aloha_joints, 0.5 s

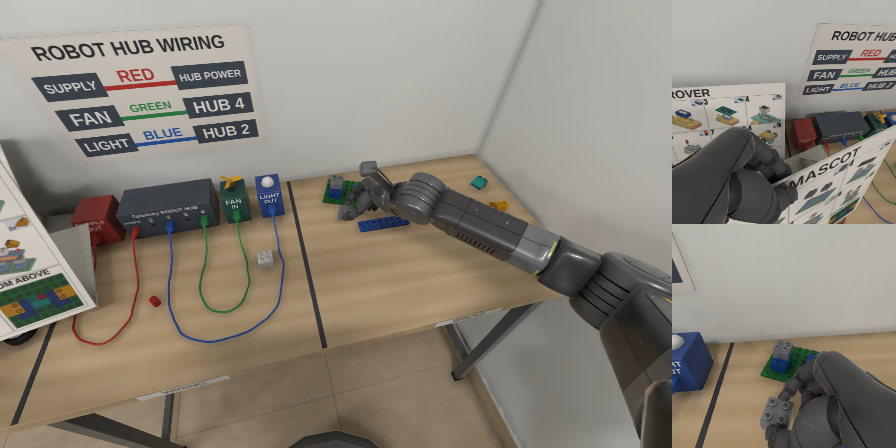R joints 55 42 -63 95 38 -46 85, 591 -122 66, 16 59 -79, 96 -27 0, 15, tips 15 25 124, 15 66 125, 6 45 63, -10 42 56, -22 42 51. L joints 106 72 -68 43 104 -102 6, 438 579 352, -13 -64 -76, -94 -16 29, 0, tips 16 -41 124, 21 -53 126, 5 -51 124, -12 -48 121, -28 -50 110. Torso joints 283. Base. Head -9 45. Camera 96 -11 572, 66 -11 -74, -16 -99 1
[1.851, 1.251, -1.180, 0.745, 1.812, -1.777, 0.111, 0.00, 0.016, -0.041, 0.124, 0.021, -0.053, 0.126, 0.005, -0.051, 0.124, -0.012, -0.048, 0.121, -0.028, -0.050, 0.110, 0.953, 0.725, -1.095, 1.658, 0.665, -0.807, 1.480, 0.16, 0.015, 0.025, 0.124, 0.015, 0.066, 0.125, 0.006, 0.045, 0.063, -0.010, 0.042, 0.056, -0.022, 0.042, 0.051, 0.283, 0.000, 0.000, 0.000, -0.158, 0.784]

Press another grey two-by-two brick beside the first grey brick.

[1.852, 1.250, -1.180, 0.743, 1.811, -1.780, 0.111, 0.00, 0.019, -0.078, 0.102, 0.019, -0.027, 0.112, 0.005, -0.042, 0.120, -0.011, -0.044, 0.119, -0.028, -0.050, 0.110, 1.114, 0.597, -1.135, 1.152, 1.015, -0.637, 1.080, 0.00, 0.016, 0.043, 0.119, 0.017, 0.049, 0.120, 0.006, 0.045, 0.063, -0.010, 0.042, 0.056, -0.022, 0.042, 0.051, 0.283, 0.000, 0.000, 0.000, -0.157, 0.783]
